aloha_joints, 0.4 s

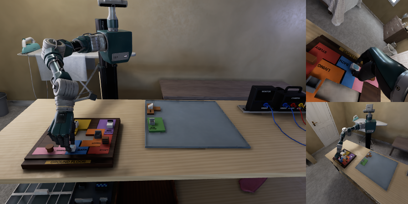R joints 97 54 -117 55 81 -45 45, 680 -507 55, 0 3 -100, 83 -56 -1, 8, tips 15 30 124, 16 62 125, 7 45 62, -10 42 56, -22 42 51. Torso joints 620. Base. Camera 1285 -594 531, -70 55 -45, 60 80 4
[1.684, 0.946, -2.050, 0.958, 1.420, -0.777, 0.791, 0.09, 0.015, 0.030, 0.124, 0.016, 0.062, 0.125, 0.007, 0.045, 0.062, -0.010, 0.042, 0.056, -0.022, 0.042, 0.051, 0.620, 0.000, 0.000, 0.000]

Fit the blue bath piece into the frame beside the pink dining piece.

[1.686, 0.944, -2.058, 0.968, 1.397, -0.776, 0.813, 0.00, 0.015, 0.034, 0.123, 0.016, 0.057, 0.124, 0.007, 0.045, 0.062, -0.010, 0.042, 0.056, -0.021, 0.041, 0.052, 0.620, 0.000, 0.000, 0.000]
